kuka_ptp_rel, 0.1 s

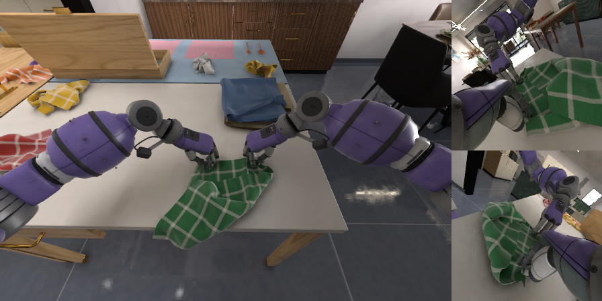R joints 87 43 -66 93 98 -65 -55, 494 -91 816, 1 5 -100, -4 100 5, 0, tips 14 42 123, 21 52 126, 2 49 125, -12 47 121. L joints 79 40 -57 97 89 -65 -45, 487 62 813, 0 -9 -100, -7 99 -9, 0, tips 15 -50 119, 21 -55 124, 4 -53 123, -13 -55 122. Torso joints 373. Base. Head 0 50. Camera 180 0 1248, 64 0 -77, 0 -100 0

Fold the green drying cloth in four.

L: SET_index({index_x 0.1, index_y 1.0, index_z -0.6})
L: SET_middle({middle_x 0.3, middle_y 1.3, middle_z -0.2})
